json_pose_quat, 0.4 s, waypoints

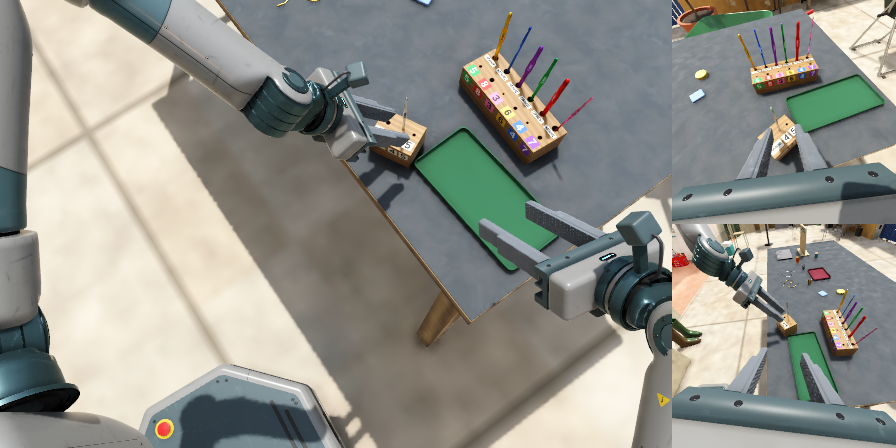R 670 78 209, -4 76 -65, 97 -12 -19, 61. L 653 324 97, 64 -7 -76, -11 -99 0, 39. Camera 400 -24 871, 11 31 -94, 86 -51 -7
{"right": {"position": [0.670, 0.078, 0.209], "rotation": [0.338, -0.705, -0.573, -0.247], "gripper": 0.061}, "left": {"position": [0.653, 0.324, 0.097], "rotation": [0.020, 0.938, -0.052, 0.343], "gripper": 0.039}}

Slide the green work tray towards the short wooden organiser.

{"right": {"position": [0.682, 0.078, 0.130], "rotation": [0.221, -0.691, -0.666, -0.175], "gripper": 0.048}, "left": {"position": [0.633, 0.317, 0.094], "rotation": [-0.033, 0.942, 0.105, 0.318], "gripper": 0.102}}
